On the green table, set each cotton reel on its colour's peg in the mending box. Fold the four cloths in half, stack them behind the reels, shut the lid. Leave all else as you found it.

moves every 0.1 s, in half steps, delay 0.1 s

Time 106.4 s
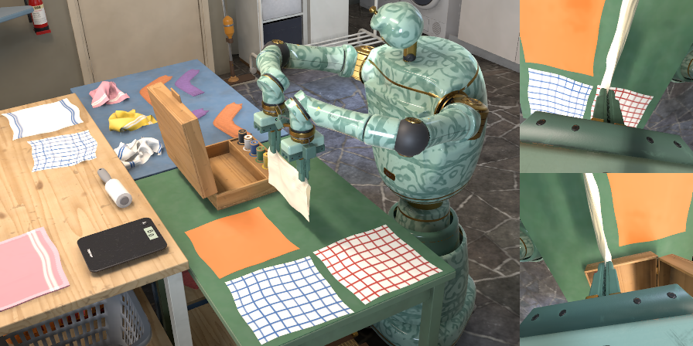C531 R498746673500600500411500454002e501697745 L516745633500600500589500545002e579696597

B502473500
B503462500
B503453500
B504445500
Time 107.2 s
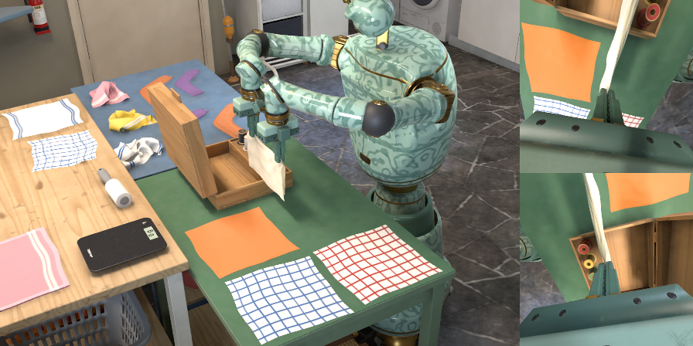C531 R478746706500600500411500454002e480697781 L497745666500600500589500545002e558696634

B504437500
B504441500
B504448500
B503456500
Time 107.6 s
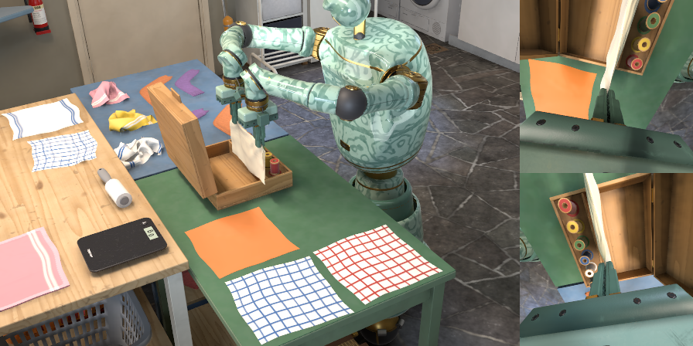C531 R466746726500600500411500454002e470697798 L484745686500600500589500545002e548696650

B502467500
B501478500
B501490500
hold
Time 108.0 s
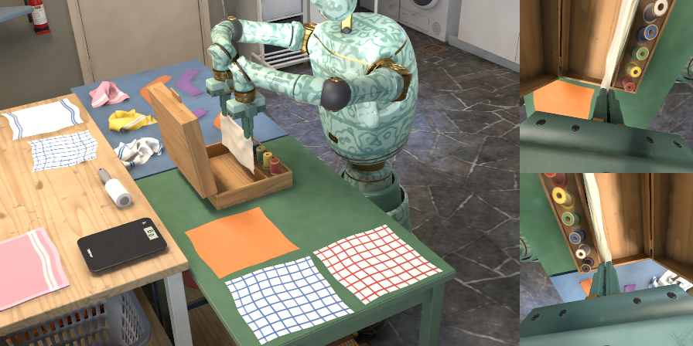C531 R459746739500600500411500454002e462697811 L477745699500600500589500545002e540696663

hold
hold
hold
hold
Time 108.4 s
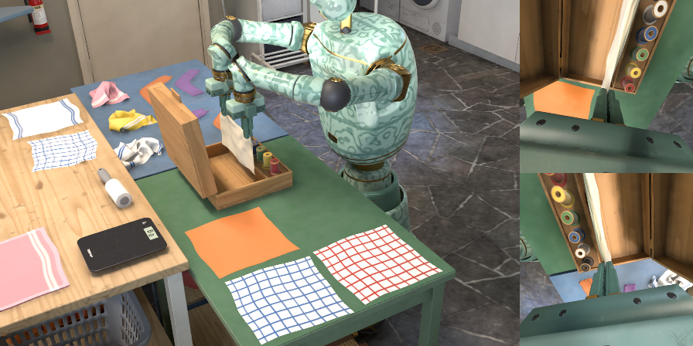C531 R458746739500600501411500454002e462697811 L477745699500600500589500545002e540696664

hold
hold
hold
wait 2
R502500502 L502500502
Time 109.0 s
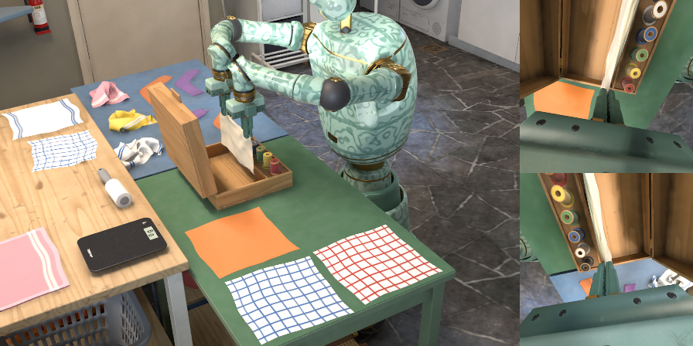C531 R458746739500600500411500454002e462697811 L477745699500600500589500545002e540696664

R502504504 L502504504
R501508508 L501508508
R501512510 L501512510
R501516512 L501516514
